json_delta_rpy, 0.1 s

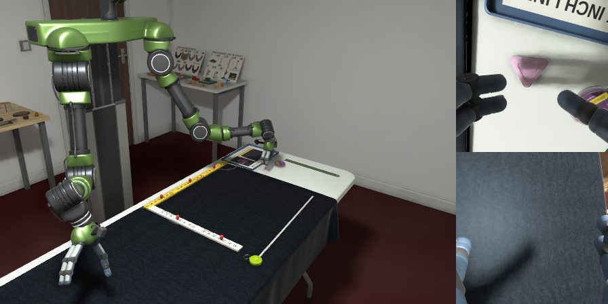R 520 -531 149, 47 -40 -79, 0 -89 46, 126, tips 0 -75 146, 12 74 147, -12 74 147. L 437 662 43, 0 0 -100, -15 99 0, 47, tips 0 33 129, 12 -31 130, -12 -31 131. Base. Camera 1305 -982 903, -52 75 -40, 81 58 3

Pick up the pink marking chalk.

{"left": {"position": {"x": -0.1, "y": 0.0, "z": -7.3}, "rotation": {"roll": 0.0, "pitch": 0.0, "yaw": 0.2}}}
